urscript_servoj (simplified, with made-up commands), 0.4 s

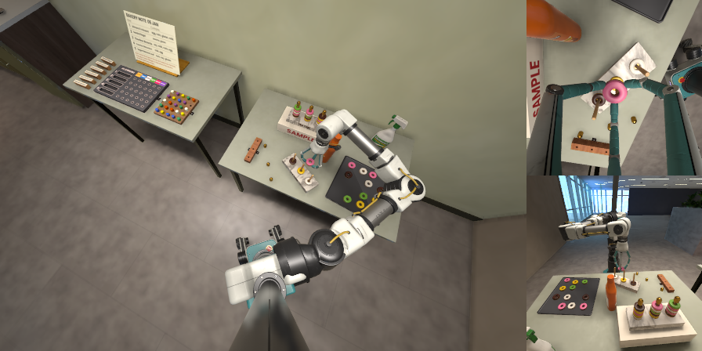R joints 80 79 -66 105 -91 99 83, 458 -396 169, -1 0 -100, -54 84 1, 39, tips 0 -24 199, 23 13 199, -24 14 199. Torso joints 264. Base. Camera 128 -27 1039, 35 -10 -93, -29 -96 -1
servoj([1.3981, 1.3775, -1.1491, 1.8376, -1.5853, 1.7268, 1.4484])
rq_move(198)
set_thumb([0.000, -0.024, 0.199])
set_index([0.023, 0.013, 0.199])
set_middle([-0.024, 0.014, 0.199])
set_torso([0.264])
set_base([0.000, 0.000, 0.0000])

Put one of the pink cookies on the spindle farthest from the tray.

servoj([1.4515, 1.1347, -1.1858, 1.6606, -1.6601, 1.7497, 1.5430])
rq_move(220)
set_thumb([0.000, -0.016, 0.197])
set_index([0.013, 0.008, 0.196])
set_middle([-0.013, 0.008, 0.196])
set_base([0.000, 0.000, -0.0002])
